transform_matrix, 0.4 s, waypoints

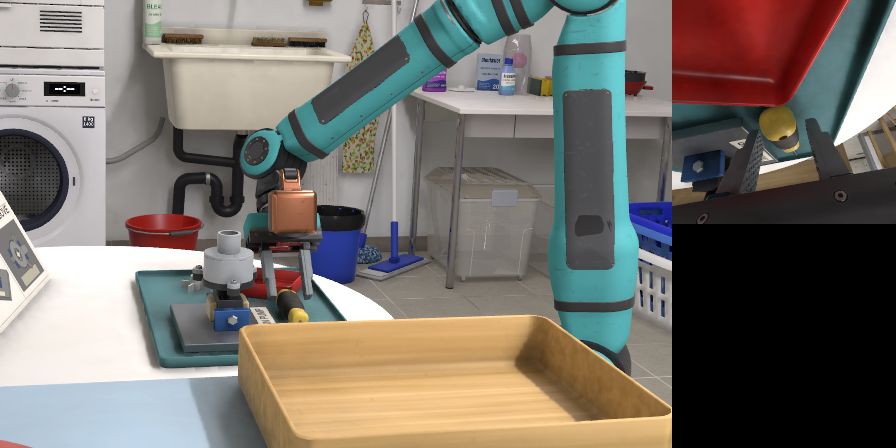R 490 -121 750, 1 64 -76, -100 1 0, 43. Camera 874 1430 1217, -27 -94 -22, -96 27 5
matrix: -0.006 -1.000 0.006 0.490 -0.765 0.008 0.645 -0.121 -0.645 -0.001 -0.765 0.750; gripper: 0.043

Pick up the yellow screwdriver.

matrix: -0.006 -1.000 0.008 0.490 -0.764 0.010 0.645 -0.110 -0.645 -0.002 -0.764 0.736
